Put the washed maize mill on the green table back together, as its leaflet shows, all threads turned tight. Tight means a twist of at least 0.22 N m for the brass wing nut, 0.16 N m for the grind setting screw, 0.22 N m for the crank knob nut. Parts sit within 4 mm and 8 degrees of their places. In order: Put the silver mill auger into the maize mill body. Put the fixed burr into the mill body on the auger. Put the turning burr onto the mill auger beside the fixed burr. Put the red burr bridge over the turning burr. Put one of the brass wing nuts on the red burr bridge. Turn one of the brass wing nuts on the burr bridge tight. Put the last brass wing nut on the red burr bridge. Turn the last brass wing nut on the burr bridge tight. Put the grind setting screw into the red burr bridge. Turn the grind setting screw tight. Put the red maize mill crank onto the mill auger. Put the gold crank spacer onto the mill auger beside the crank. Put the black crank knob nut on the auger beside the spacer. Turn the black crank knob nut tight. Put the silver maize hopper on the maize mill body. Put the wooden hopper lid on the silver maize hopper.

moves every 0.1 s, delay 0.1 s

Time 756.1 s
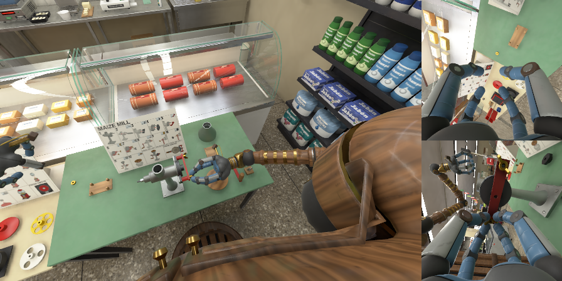C555 R474677326406500466521578442017t500481679i518500679m500518678r481500679e625624320 L327628316468591527594534497056t500538679i538500679m500462679r462500679e330599201

hold
R501499499500500500500r500499500
hold
R504500500504500502500i499502500e502505492
R511500502513500505500r500499501e505510479
R515499504525500509500e507510476
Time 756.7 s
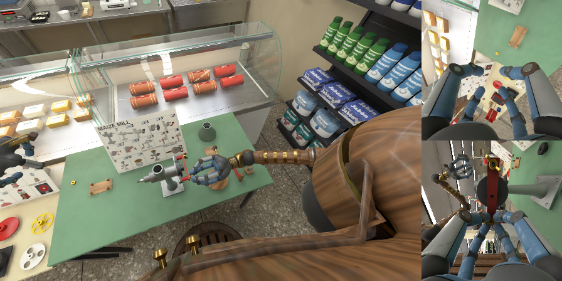C555 R474677326406500466523574437017t500481679i518501679m500518678r481500678e625624318 L327628316468591527594534497056t500538679i538500679m500462679r462500679e330599201

R512499503538500513500i500500499e503515473
R506500501547500517500i501498500r500501500e498522469
R502500500549500518500
R501500499549499517500
R500500500549499517500
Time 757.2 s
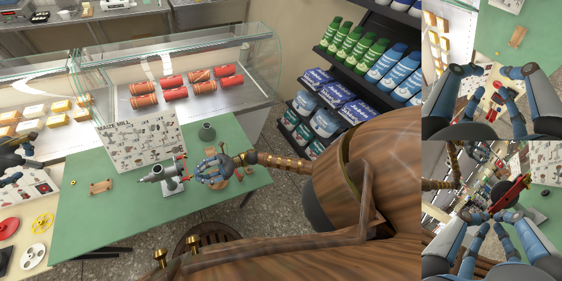C555 R479677327406500467498600504017t500481679i518500679m500518678r481500679e626634301 L327628316468591527594534497056t500538679i538500679m500462679r462500679e329599201

R500500499549500518500e486524470
R501499499549500518500
R501499499550499517500
R501500500550499517500
R501500500548499517500e485516482
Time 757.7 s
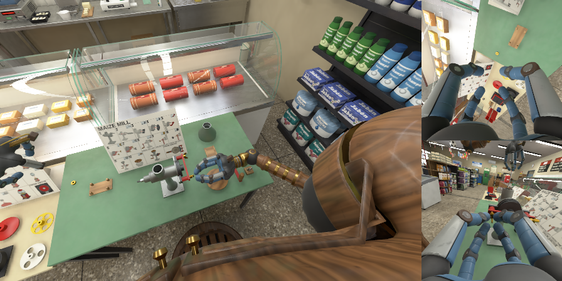C555 R479677327406500466471548582017t500481679i518500679m500518678r481500679e619647284 L327628317468591527594534497056t500538679i538500679m500462679r462500679e330599201

R500499499545500517500e492508493
R501499499543500516500e498502500
R501500500543500515500e499500502
R501500500543500515500e499500502
R501499499543500515500e500500502
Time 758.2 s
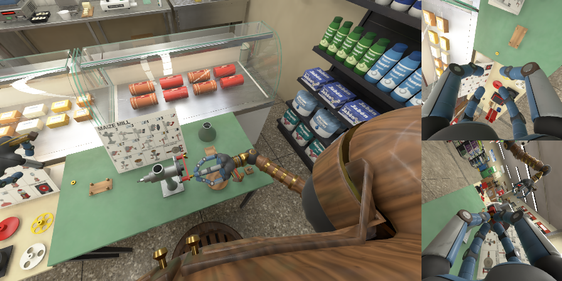C555 R479677328406500466469458586017t500481679i518500679m500518678r481500679e615651278 L327628317468591527594534497056t500538679i538500679m500462679r462500679e330599201

R501499499543500515500e500500502
R501500499543500515500e500500502
R501500499543500515500e499500501
R501499499543500515500e499500501
R501499499543500515500e500500502
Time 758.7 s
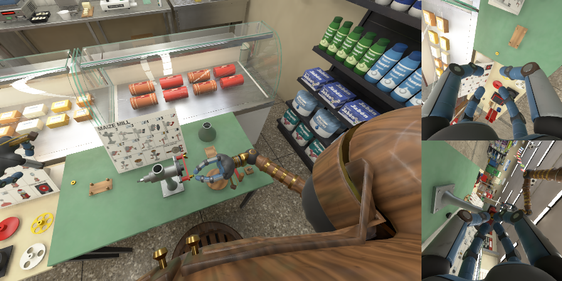C555 R478677327406500466491403524017t500481679i518500679m500518678r481500679e615651278 L327628317468591527594534497056t500538679i538500679m500462679r462500679e330599201

R501500499543500516500e500500502
R501500499543500516500e499501501
R499499499543500515500e498501501
R494499497539500513500e496503501
R487500494533500511500e492506500
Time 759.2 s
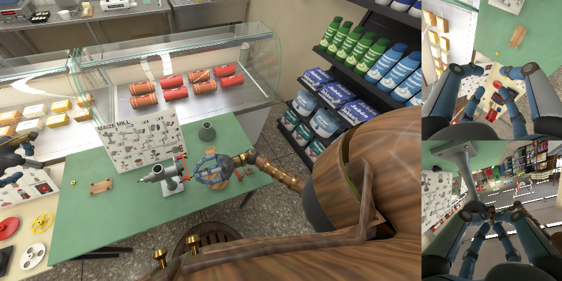C555 R478677327406500466520419445017t500481679i518500679m500518678r481500679e615651279 L327628317468591527594534497056t500538679i538500679m500462679r462500679e330599201

R488500494508500503500e497501506
R495499497475500491500e508491517
R501499499455500484500e515484524
R502500499450500483500
R502500499450501483500m499500500e515480529
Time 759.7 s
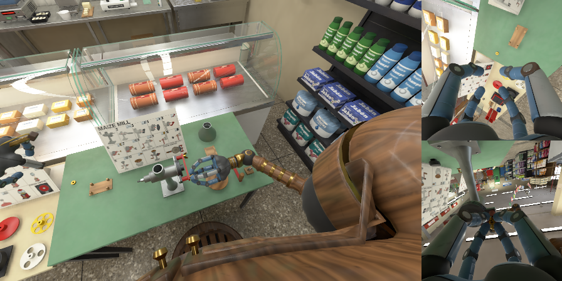C555 R474677326406500466517413453018t500481679i518500679m501519678r481500679e617649285 L327628317468591527594534497056t500538679i538500679m500462679r462500679e330599201

R501499499451501482500m498500500
R501499500451500482500e511477533
R501499500451500483500m498500500
R501500500451500483500t500501499e507477534
R501500500450500482500m497499500
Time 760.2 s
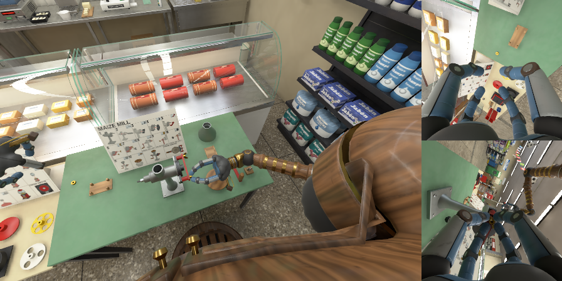C555 R473677326406500466484412545019t500481679i518500679m501519679r481500679e623637302 L327628316468591527594534497056t500538679i538500679m500462679r462500679e330599201

R501500500450500482500e503475535
R501500499451501483500e500475534
R501500499453501483500e499482525
R501500499456500484500e499493511
R501499499457500485500m496500500e499499502
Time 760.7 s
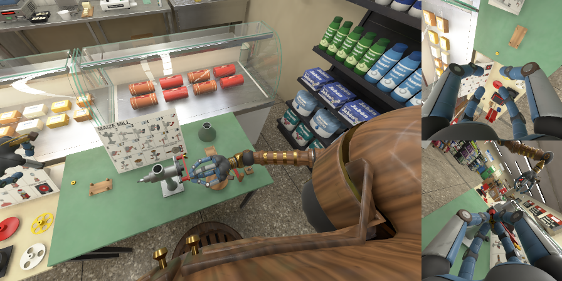C555 R473677325406500466466494594018t500481679i518500679m501519679r481500679e625624320 L327628316468591527594534497056t500538679i538500679m500462679r462500679e330599201

R501499499457500485500e499501499
R501500499457500485500m497499500e499502499
R501500499457501485500e499501500
R501499499457500485500e500501500
R501499499457500485500t500501500e499501500
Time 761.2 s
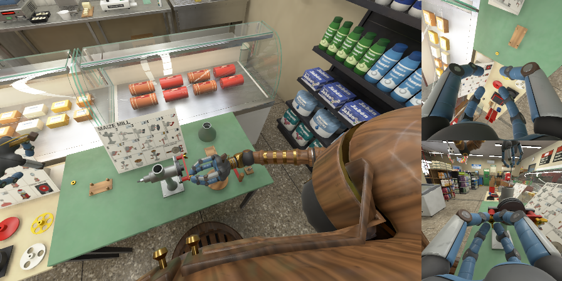C555 R473677326406500466477574564018t500481679i518500679m499519679r481500679e624624320 L327628316468591527594534497056t500538679i538500679m500462679r462500679e330599201

R501499499458500485500e499501500
R501499499458500485500e499501500
R501500499457500485500m499499499e499501500
R501500499457500484500e499500501
R500499499457500484500e500500501
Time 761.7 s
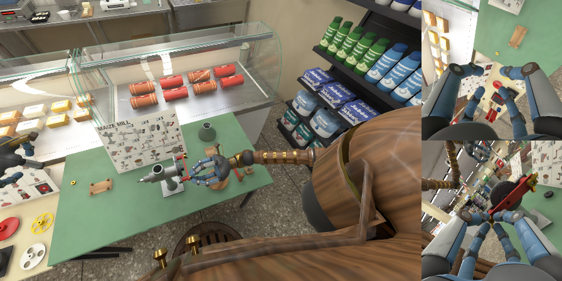C555 R474677325406500466504599487018t500481679i518500679m499519679r481500679e624624320 L327628316468591527594534497056t500538679i538500679m500462679r462500679e330599201

R500499500458501485500t500501500m500499499e500501500
R501500500472501490500e500501500
R501500499490500496500
Rm501499499
Rm501500500
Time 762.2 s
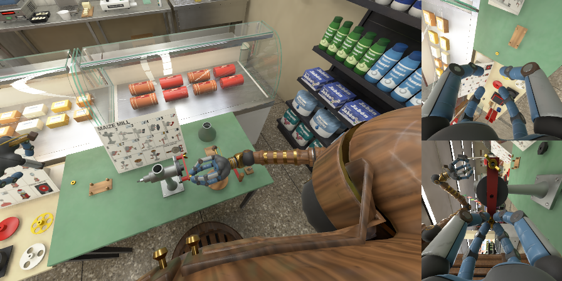C555 R473677325406500466524572435018t500481679i518500679m499519679r481500679e625623320 L327628316468591527594534497056t500538679i538500679m500462679r462500679e329599201

R501500500
R507500502507500503500e503508485
R513500504517500506500
R513499503530500511500
R509499501543499516500e501518471
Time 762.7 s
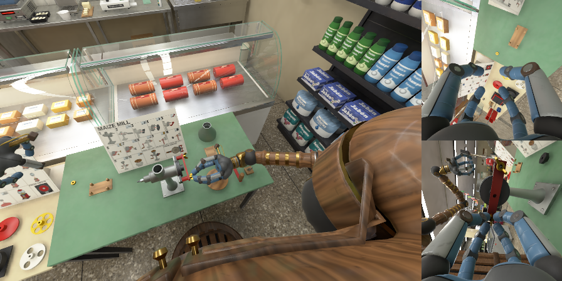C555 R477677327406501466518585450017t500482679i518500679m500519678r481500679e626626315 L327628316468591527594534497056t500538679i538500679m500462679r462500679e330599201

R505500501549500518500t500500499e497522469
R502500500549500518500e493525467
R500500499549500517500t500499500
R500499499549500517500
R501499499549499517500
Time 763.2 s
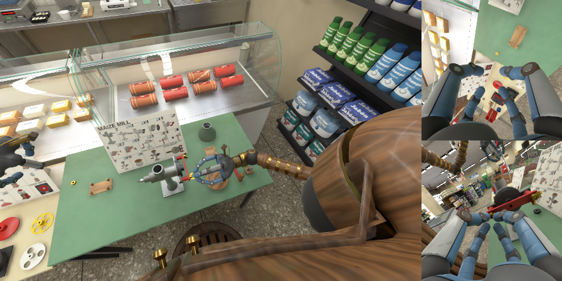C555 R478677327406500467486591540017t500481678i518500679m500519678r481500679e625638296 L327628316468591527594534497056t500538679i538500679m500462679r462500679e330599201

R501500500549499518500e484522474
R500500500549499518500
R500500499549500517500
R501499499547500517500e488512485
R501499499545499516500e496504497
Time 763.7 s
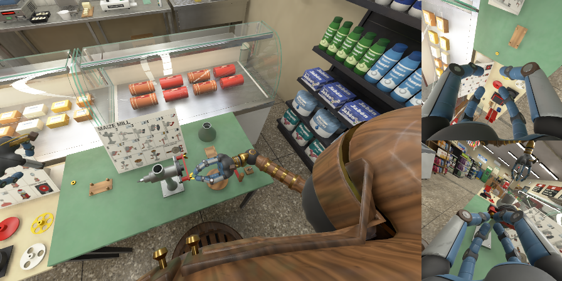C555 R478677327406500467467513594018t500481679i518500679m500519678r481500679e616650279 L327628317468591527594534497056t500538679i538500679m500462679r462500679e330599201

R501500500544500515500e499501502
R501500500543500515500e500500502
R501499499543500515500e500500502
R501499499543500515500e500500502
R501499499543500515500e499500502
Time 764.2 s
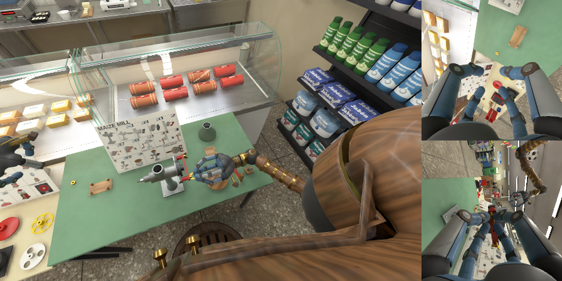C555 R478677327406500466476431568018t500481679i518500679m500519678r481500679e615651278 L327628317468591527594534497056t500538679i538500679m500462679r462500679e330599201

R501499499543499516500e499500502
R501500499543499516500e499500502
R501500500543500515500e500500501
R501500500543500515500e500500500
R501499499543500515500e500500501
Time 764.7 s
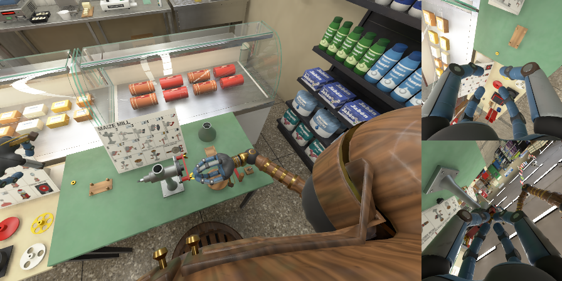C555 R478677327406500466502400492018t500481679i518500679m500519678r481500679e615651279 L327628317468591527594534497056t500538679i538500679m500462679r462500679e330599201

R500499499543500516500e500500501
R498500498542500515500e498501501
R491500496536500513500e494504500
R486499494525500509500e493506501
R490499495495500498500e502498510
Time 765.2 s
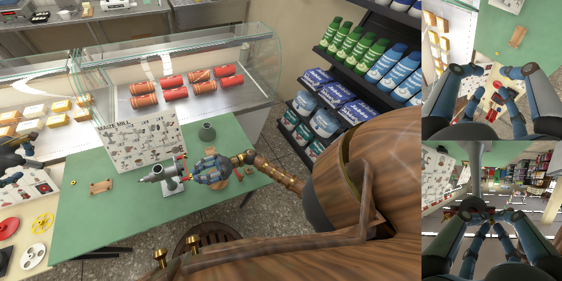C555 R475677326406500466526436428018t500481679i518500679m500519678r481500679e613652279 L327628317468591527594534497056t500538679i538500679m500462679r462500679e330599201

R498500497465500488500e512488520
R502500499452501483500
R502500500450501482500e516480528
R502499499450500482500r502497499
R501500499450500483500i500501500e512479532
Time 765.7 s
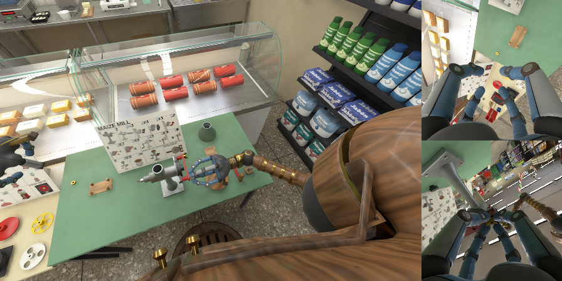C555 R473677326406500466504401487018t500481679i519499679m500519678r480502680e619646289 L327628317468591527594534497056t500538679i538500679m500462679r462500679e329599201

R501500500451500483500
R502500500451500482500e508477533
R501499499451500482500r502497498e507475534
R501499499451501483500e504476534
R501499499451501483500
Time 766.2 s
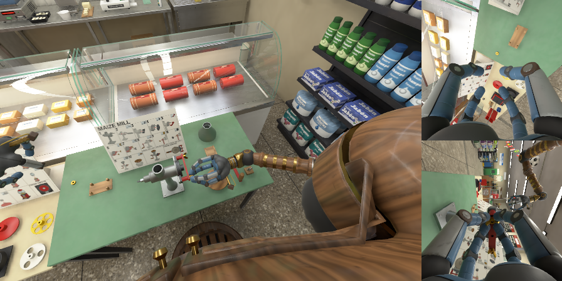C555 R473677326406500466473437573018t500481679i520499679m500519678r481500679e624633307 L327628316468591527594534497056t500538679i538500679m500462679r462500679e330599201

R501500499451500483500i498502499r502498499e499478531
R501500499453500484500e498484522
R501500499456500484500e499494508
R501499499458500485500e500500501
R501499499458500485500r502499500e500501500
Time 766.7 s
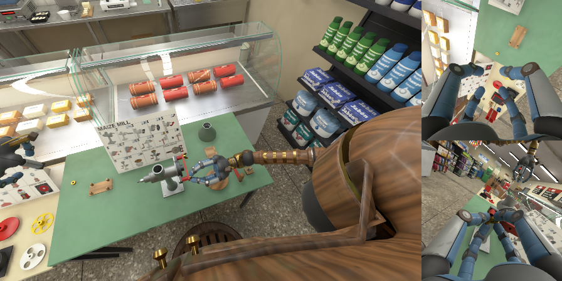C555 R473677325406500466467527590018t500481679i520500679m500519678r481499678e624624320 L327628316468591527594534497056t500538679i538500679m500462679r462500679e330599201

R501499499457500485500e499501500
R501499500457501485500r502500500e499501500
R501500500457501485500i497502499e499501500
R501500499457500485500e499501500
R501500499457500485500e499501500
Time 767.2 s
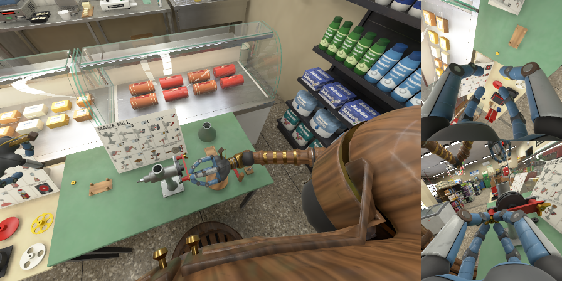C555 R473677325406500466486592538018t500481679i519500679m500519678r482499679e624624320 L327628316468591527594534497056t500538679i538500679m500462679r462500679e330599201

R501500499457500484500r501500499e499501500
R501500499457500484500e500501500
R501499499457500485500e499501500
R501499499457500485500r500501500e499501500
R501500499463500487500e499501500
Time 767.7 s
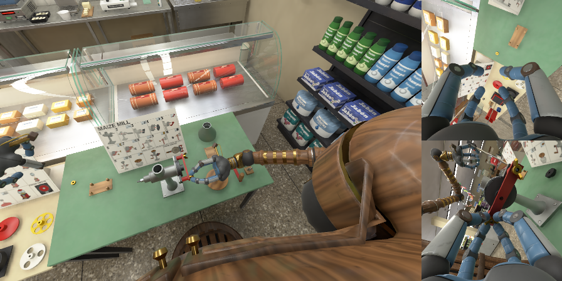C555 R473677325406500466516589457018t500481679i518500679m500519678r482500678e624624320 L327628316468591527594534497056t500538679i538500679m500462679r462500679e330599201

R501500499479500492500
Ri499503499
hold
Rr499499500
R503499500503500501500i500503499e501505492
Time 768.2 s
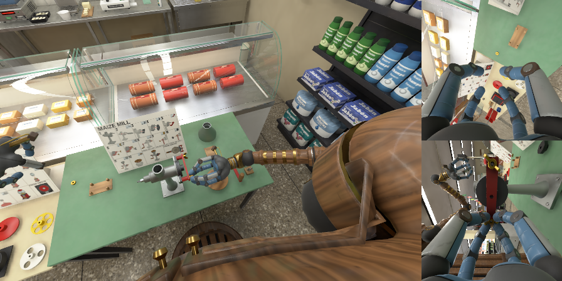C555 R473677325406500466524572435018t500481679i518500679m500519678r482500679e624623321 L327628316468591527594534497056t500538679i538500679m500462679r462500679e330599201

R510499502511500504500e505511479
R515500504522500508500e507510477
R513500503536500513500i499501500e504513475
R507499502546500517500i500498501e499521469
R503499501549500518500e495525466
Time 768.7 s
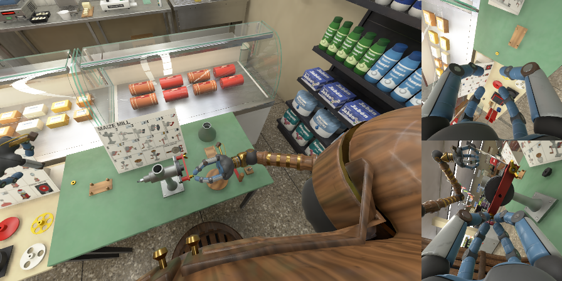C555 R478677327406500466510596472018t500481679i518503678m500519678r481499679e627628310 L327628316468591527594534497056t500538679i538500679m500462679r462500679e329599201

R501500499549500517500
R500500499549499517500i500499500
R500500499549499518500
R500500500549500518500e485523472
R501499500549500518500
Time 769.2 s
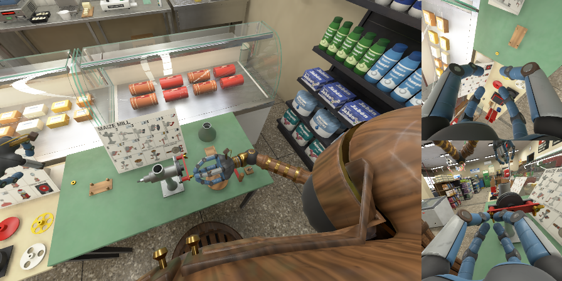C555 R478677327406500466478575562018t500481679i518500679m500519678r481499679e622642291 L327628316468591527594534497056t500538679i538500679m500462679r462500679e330599201

R501499499549499517500
R501500499549499517500e484517480
R501500499546500516500e490510490
R501499500544500516500e497503498
R501499499543499515500e499500502
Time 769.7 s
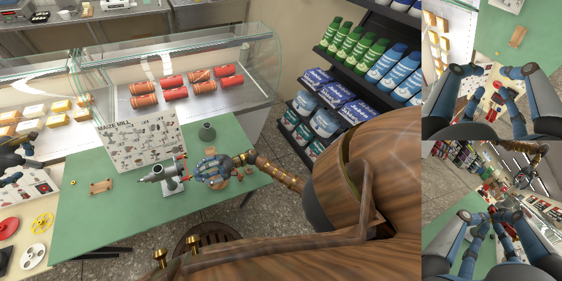C555 R478677327406500467467487593018t500481679i518500679m500519678r481499679e615651278 L327628317468591527594534497056t500538679i538500679m500462679r462500679e330599201

R501500499543500515500e499500502
R501499500543500516500e500500502
R501499500543500515500e500500502
R501500499543500515500e500500502
R501500499543500515500e500500501
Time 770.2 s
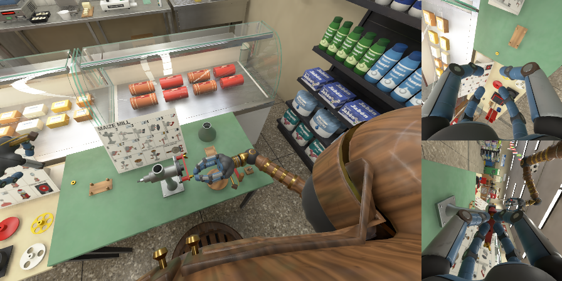C555 R478677327406500466482415550018t500481679i518500679m500519678r481499679e615651278 L327628317468591527594534497056t500538679i538500679m500462679r462500679e330599201

R501499499543500515500e499500501
R501499499543500516500e499500501
R501500499543500516500e499500502
R500500499543500515500e499500501
R499499499543500515500e499501501
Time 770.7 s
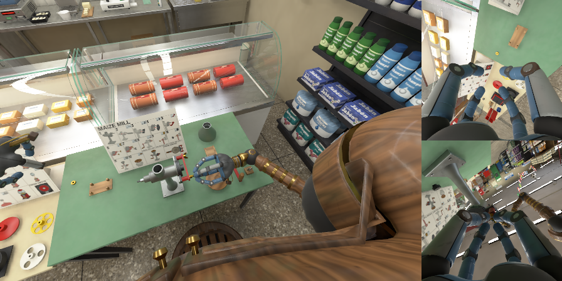C555 R478677327406500466511405470018t500481679i518500679m500519678r481499679e615652278 L327628317468591527594534497056t500538679i538500679m500462679r462500679e330599201

R496499497540500514500e500500505
R489500495534500512500e499500508
R487500494514500505500e498500508
R493499496482500494500e505494514
R500499498459500485500e513485523
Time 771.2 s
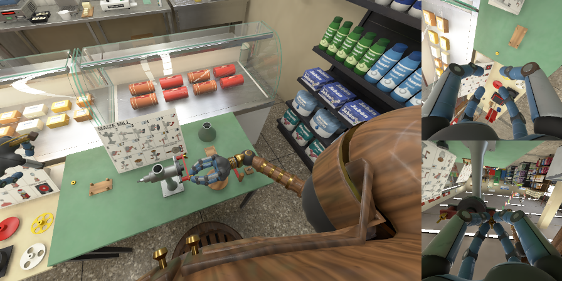C555 R473677325406500466526434430018t500481679i518500679m500519678r481499679e614652281 L327628317468591527594534497056t500538679i538500679m500462679r462500679e330599201

R502500499451500482500
R502500499450501483500t500501500e514480529
R502499500451501483500m499500500
R501499500452500482500r501501500e511478532
R501499499451500483500t500510495i487500493m499486493r513501493e508477533
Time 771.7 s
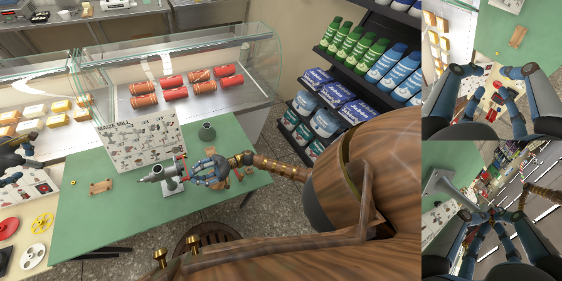C555 R473677325406500466495401513020t500480679i518500679m501520679r481499679e621641296 L327628316468591527594534497056t500538679i538500679m500462679r462500679e330599201

R501500499451501483500t500520488i473500483m499472483r527500483
R501500500451500483500t500527482i465500474m499463473r534500474e504477534
R502500499452500483500t500521485m498466474r530501477
R500500499453500483500t500520486i471499478m498470477e499477533
R500500498454500483500e497482526
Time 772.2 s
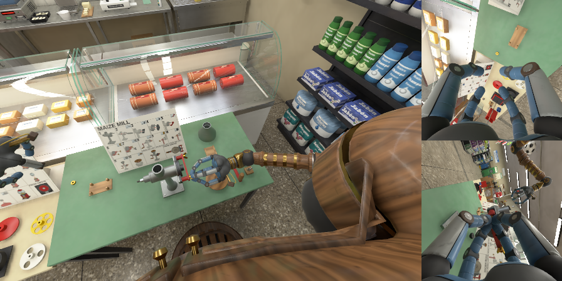C555 R473677325406500466469458586004t500488676i511500675m502511675r490498674e625628314 L327628316468591527594534497056t500538679i538500679m500462679r462500679e329599201

R499500498455500484500e497493513
R497500498460500485500e497500505
R497500498477500491500
R497500498493499497500
hold
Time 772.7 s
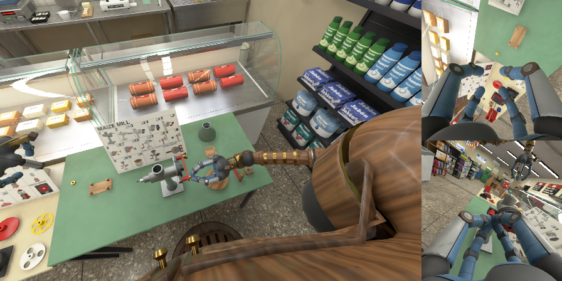C555 R473677325406500467468526591004t500487676i511500675m503511675r490499674e624624320 L327628316468591527594534497056t500538679i538500679m500462679r462500679e329599201

hold
R497499498491500496500e498501501
R497499498482500493500e498501501
R497499498479499492500e498501503
R497499498478499491500e497500504
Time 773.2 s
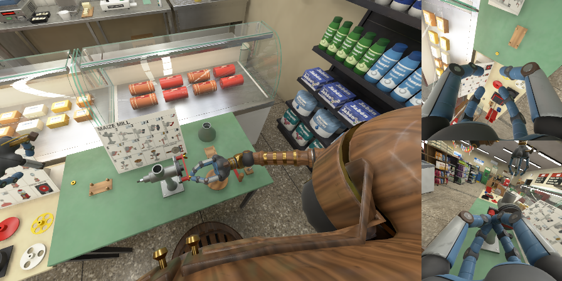C555 R473677325406500467470544584004t500487676i511499675m503511675r490499674e624624319 L327628316468591527594534497056t500538679i538500679m500462679r462500679e329599201

R497499498477499491500e497500504
R497499498478499492500e497500505
R497499499478499492500e497500505
R497499499478499492500e497500505
R497499499484500494500
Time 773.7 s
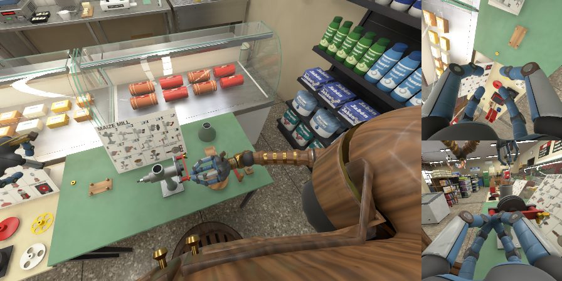C555 R473677325406500466479579557004t500487676i512499675m505511675r491500674e624624320 L327628316468591527594534497056t500538679i538500679m500462679r462500679e329599201

R496499499490500496500e497500504
R496499500492499497500e496501504
R496499500492499497500e496501505
R500500499503500501500e500500501
hold
